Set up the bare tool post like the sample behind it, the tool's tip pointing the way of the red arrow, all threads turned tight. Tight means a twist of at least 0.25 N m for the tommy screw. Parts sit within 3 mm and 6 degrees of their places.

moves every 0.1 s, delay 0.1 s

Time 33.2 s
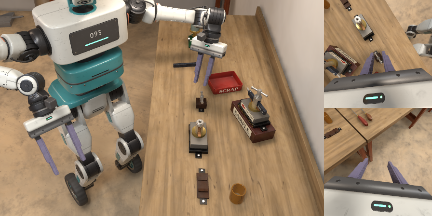C543 R434702401535581453420500440075e338635450 L543708513484596477415498552030e551677596

L502497547507516500500e495482527
L502499547506516500500
L501502547505517501500
L501505546504517500500
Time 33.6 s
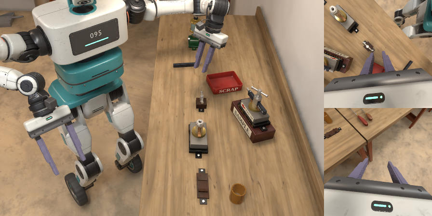C543 R434702401535581453420500440075e338635450 L544707536479597492432491573030e547671609

L500508546503517500500
L500511546501517499500
L500514545500516499500
L499518544500516498500e467466539
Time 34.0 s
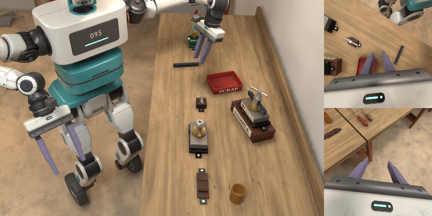C543 R434702401535581453420500440075e338635450 L545712555479598499452491587030e538662626

L499521544499517497500e464465534
L499523543498517497500
L499526541497516497500
L499528536497515496500
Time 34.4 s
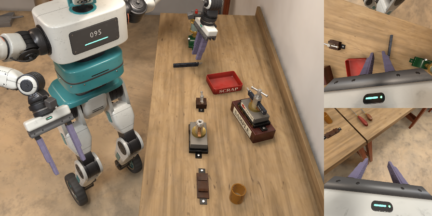C543 R434702401535581453420500440075e338635450 L544720572483599501472494596030e522648640

L498528530497513495500
L499524522498511496500
L499517514499508497500
L500510507499504498500
